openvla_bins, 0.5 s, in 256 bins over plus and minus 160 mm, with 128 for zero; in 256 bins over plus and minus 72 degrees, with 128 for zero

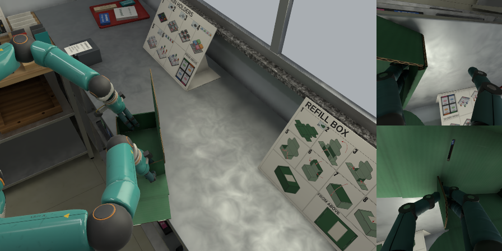R -121 156 1115, 29 40 87, -41 -77 50, 0, tips 0 -5 142, 12 9 146, -12 8 147. L -245 -47 1285, 18 34 93, -57 -73 37, 118, tips 0 68 146, 12 -67 147, -12 -68 146. Base. Camera 948, 0 -70 -72

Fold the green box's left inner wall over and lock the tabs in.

128 128 128 128 128 128 0 128 128 128 128 128 128 128 128 128 136 129 128 131 135 140 218 128 124 129 128 130 129 128 130 129 128 128 128
